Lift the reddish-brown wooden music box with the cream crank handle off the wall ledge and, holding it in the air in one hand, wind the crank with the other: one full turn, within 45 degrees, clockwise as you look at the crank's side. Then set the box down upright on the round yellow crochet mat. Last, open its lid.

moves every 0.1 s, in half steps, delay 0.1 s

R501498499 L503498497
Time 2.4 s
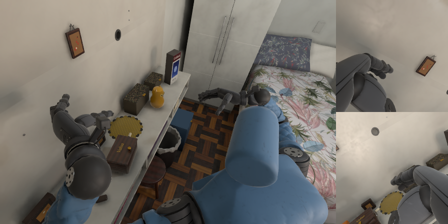C542 R554625408421540453448497585096t517487622i529606624m506607625r482607621e661661423 L452583342510531595598513485096t517513622i529394624m506393625r482393621e445639262

Lt500501499i500498499
Lt500508497i501491496m500495498r500498499
Lt500516492i502484491m500490494r499492495
Lt500520488i502479485m500481487r498485490
Lt500517488i502483487m500481486r498483488
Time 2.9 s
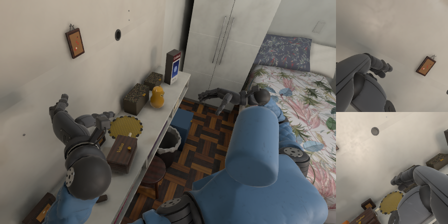C542 R554625408421540453448497585096t517487622i529606624m506607625r482607621e661661423 L452583341510531595598513485096t517520619i530388621m506389622r482390620e445639262

hold
Lt500504495i501495494m500493494r499492494
Lr499494495
hold
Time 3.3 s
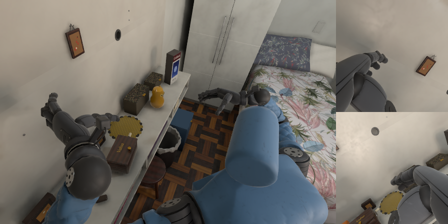C542 R554625408421540453448497585096t517487622i529606624m506607625r482607621e661661423 L452583341510531595598513485096t517536608i532371608m506370609r480374608e445639262

Rt507504501i500503499m500501500
Rt537526501i501512494m500509498r500504499
Rt558556488i503527483m500525493r499513495 Lt500501499
Rt551581468i504532476m500533487r497528485
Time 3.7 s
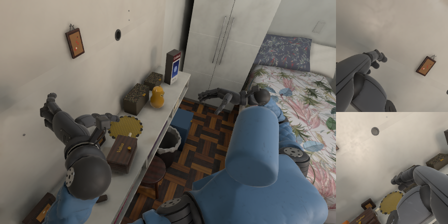C542 R554625408421540453448497585096t529494624i529609622m506609624r482608621e661661423 L452583341510531595598513485096t517536607i532370606m506369607r480369604e445639262

Rt512588454i503524481m500530484r497530480
Rt484565462i501512489m500521484
Rt482532481i501505494m500509492
Rt491508497m500501499r500502498
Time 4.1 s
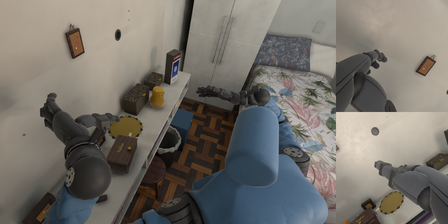C542 R554625408421540453448497585035t574590580i533637603m506647608r479639602e661661423 L452583342510531595598513485096t517536607i532370606m506369607r479369604e445639262

Rt494496507i499495504m500469518r501489509
Rt489489514i499487510m500416513r506444521
Rt480484516i498478515m500397471r509404495
Rt477483512m500426443r507412455
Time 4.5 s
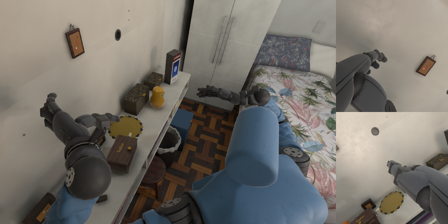C542 R554625408421540453448497585019t562597580i532634607m506631617r479634606e661661423 L452583342510531595598513485096t517536607i532370606m506369607r479369604e445639262

Rt483489505i499491504m500473449r503453440
Rt490494501i500498500m500497478r500490461
Rt497497502i500499500m500500493
Rt498498501i500501499r500501496
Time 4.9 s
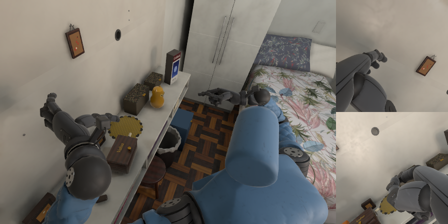C542 R554625408421540453448497585000t537579594i529610622m506540567r487537563e661661423 L452583341510531595598513485096t517536607i532370606m506369607r479369604e445639262

R503494497 L503494497
R504484496i500503498e500490497 L503484497e502488496
R504474496i500503498e502480493 L504472496e503476494
R504464496501500501500i500503498e503470489 L504462493501500501500e504466490
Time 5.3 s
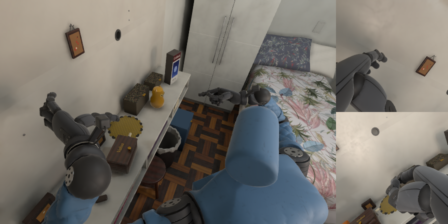C542 R554624408421540453448497585000t535577595i529607623m506540565r487538559e660660423 L452582342511531595598513485096t517536607i532370606m506369607r479369604e445637262

R503456497i500504497e500462489 L506456494e506458486
R503448497i500504497e497456491 L503450497e510448482
R503450497i500504497e497456491 L503448497e510448482
R501454499i500504497e499458490 L501452499e509450483
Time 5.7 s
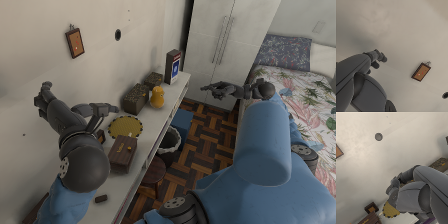C542 R555615407421540453448496585000t535577595i529606623m506540565r487538559e661651421 L453572341510530595598514485096t517536607i532370606m506369607r479369604e447628259

R501456499i500504497e500460489 L501456499e507454487
R501456499i500504497e502460490 L503456497e506456489
R503456500i500504497e502460490 L504456499e507454487
R503460500i500504497e502462490 L503460500e507456487
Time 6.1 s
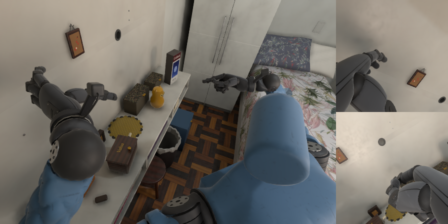C542 R554605407421540453448496585000t535577595i529606623m506540565r487538559e661642419 L453562340511530595598514485096t517536607i532370606m506369607r479369604e448617255

R501462499i500504497e502464490 L501460499e506460489
R501460499i500504497e500462492 L503458497e506456489
R503458497i500504497e500462492 L501460499e507456487
R503458497i500504497e500460492 L503458500e507454487
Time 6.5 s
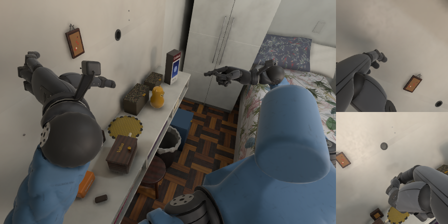C542 R554596407421540453448496585000t535577595i529606623m506540565r487538559e661633417 L453554341510530595598514485096t517536607i532370606m506369607r479369604e450607253

R503460500i500504497e502462490 L503458497e504456490
R503458500i500504497e500458492 L501458499e506454489
R501458499i500504497e499460493 L503456500e507452487
R501460499i500503497e499462493 L503460500e506454489
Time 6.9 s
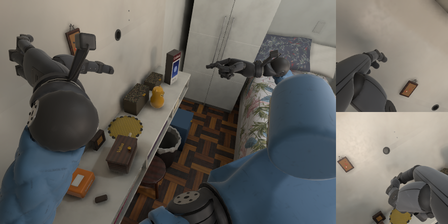C542 R554588407421540453448496585000t535577595i529607623m506540565r487538559e662624415 L452545341511530595598514485096t517536607i532370606m506369607r479369604e451598250

R503458500e502460493 L501458499e506454489
R503460500i500498500e502460493 L501458499e504456490
R503460500i500502499e500460494 L503460500e506452489
R503462500e500462494 L503462500e506456489
